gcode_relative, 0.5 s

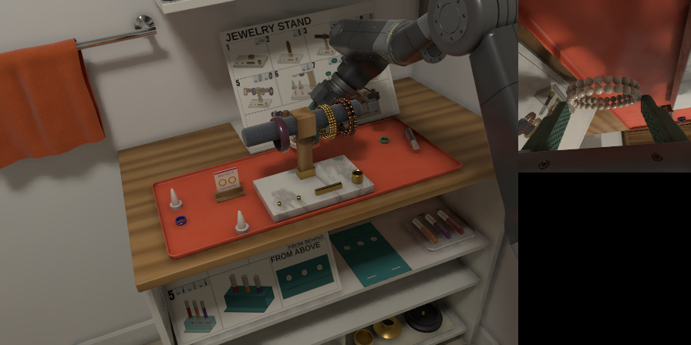R 588 403 56, -16 65 -74, -97 -22 2, 77. Base. Camera -316 321 569, 81 18 -56, 15 -98 -11

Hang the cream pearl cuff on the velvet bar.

G91 G1 X-35.7 Y55.4 Z11.7 A-20.9 B-2.3 C2.9 S69.2
